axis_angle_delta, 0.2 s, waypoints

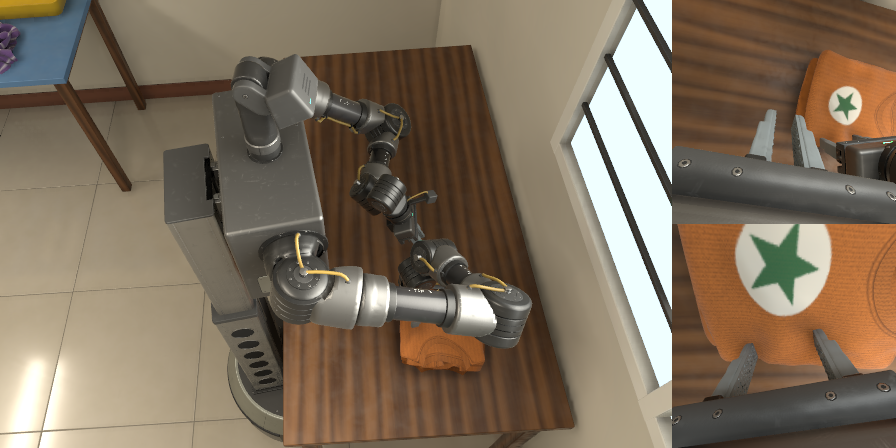R 337 -151 64, 0 0 -100, 5 -100 0, 66. L 390 -8 182, 42 -16 -89, -22 -97 7, 20. Base. Camera 95 -693 1427, 6 53 -85, 98 -18 -4

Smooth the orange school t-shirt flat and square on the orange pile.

right position: 0.0 0.0 0.0; rotation: 0.56 0.83 0.00 0.5; gripper: 6.3
left position: 0.0 0.0 0.0
